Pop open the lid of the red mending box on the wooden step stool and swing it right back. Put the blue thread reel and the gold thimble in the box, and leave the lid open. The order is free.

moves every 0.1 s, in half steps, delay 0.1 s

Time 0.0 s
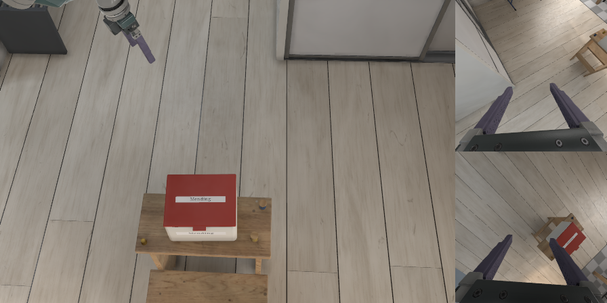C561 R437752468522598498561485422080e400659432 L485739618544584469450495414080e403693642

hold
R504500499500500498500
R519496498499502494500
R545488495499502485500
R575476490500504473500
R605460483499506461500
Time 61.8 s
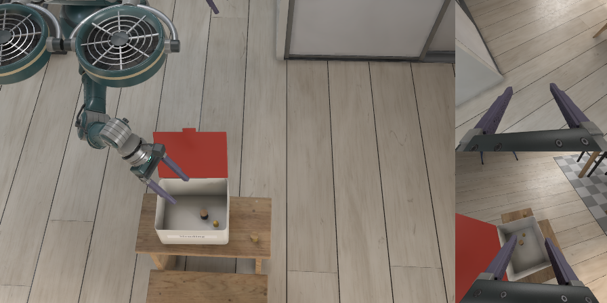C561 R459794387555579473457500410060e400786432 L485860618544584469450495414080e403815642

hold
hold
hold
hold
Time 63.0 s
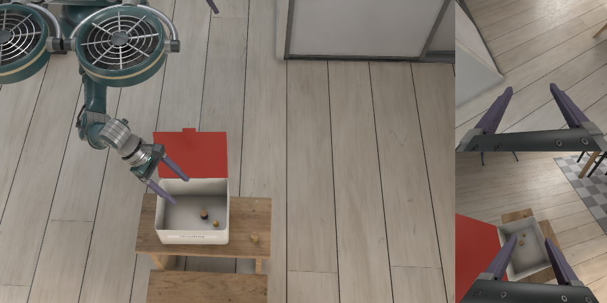C561 R460794387555579473456500410060e400786432 L485860618544584469450495414080e403815642

done
